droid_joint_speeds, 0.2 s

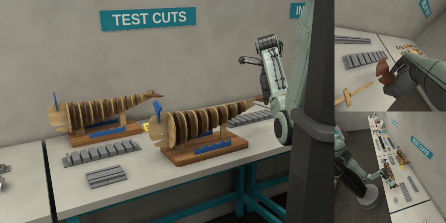R joints 0 11 121 -19 -99 24, 588 -50 964, 0 0 -100, 84 -54 1, 24, tips 20 31 148, 19 95 150, 8 54 75, -14 52 67. Torso joints 669. Base. Camera -574 341 1307, 95 2 -31, 1 -100 -5

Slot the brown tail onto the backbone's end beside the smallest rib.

[-0.05, -0.02, 0.03, -0.03, -0.03, 0.03, 0.92, 0.000, 0.000, 0.000, 0.000, 0.000, 0.000, 0.000, 0.000, 0.000, 0.000, 0.000, 0.000, 0.000, 0.000, 0.000, 0.00]
